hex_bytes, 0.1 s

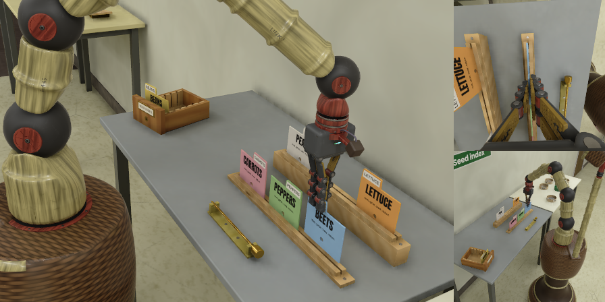R 223 632 957, 0 100 0, -88 0 -47, 2. Base. Camera 775, 2 48 88, 100 -4 0

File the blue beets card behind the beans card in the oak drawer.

8007F66D5800800800FFF800800800
